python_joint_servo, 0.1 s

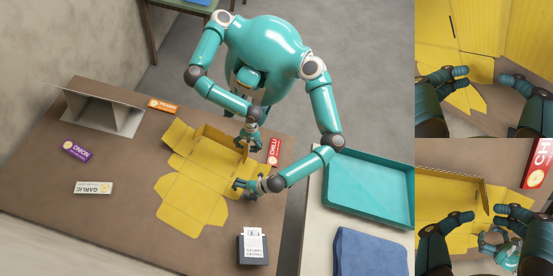R joints 99 12 -78 87 75 -78 -13, 396 170 109, 14 16 -98, -34 94 10, 29, tips 0 -24 130, 12 23 130, -12 22 130. L joints 61 60 -54 77 96 -59 -66, 566 249 20, 17 -44 -88, -2 89 -45, 45, tips 0 32 129, 12 -31 131, -12 -31 130. Torso joints 463. Base. Camera 948 247 1146, -42 -22 -88, -56 83 5
right.servo_j([1.733, 0.214, -1.353, 1.526, 1.312, -1.355, -0.220])
right.gripper.move(0.029)
right.move_thumb(0.000, -0.024, 0.130)
right.move_index(0.012, 0.023, 0.130)
right.move_middle(-0.012, 0.022, 0.130)
left.servo_j([1.061, 1.041, -0.947, 1.348, 1.675, -1.033, -1.150])
left.gripper.move(0.045)
left.move_thumb(0.000, 0.032, 0.129)
left.move_index(0.012, -0.031, 0.131)
left.move_middle(-0.012, -0.031, 0.130)
torso.move(0.463)
base.move(0.000, 0.000, 0.000)

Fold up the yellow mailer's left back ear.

right.servo_j([1.713, 0.206, -1.367, 1.522, 1.291, -1.336, -0.221])
right.move_index(0.012, 0.023, 0.131)
right.move_middle(-0.012, 0.023, 0.131)
left.servo_j([1.061, 1.040, -0.948, 1.348, 1.674, -1.033, -1.149])
left.gripper.move(0.046)
left.move_thumb(0.000, 0.031, 0.129)
